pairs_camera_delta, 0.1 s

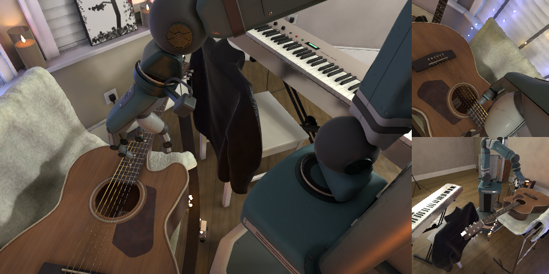R -108 25 470, 17 67 73, -98 16 9, 37, tips 15 11 124, 15 82 125, 6 44 74. Camera 1340, 2 -69 -73

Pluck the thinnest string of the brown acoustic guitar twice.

done
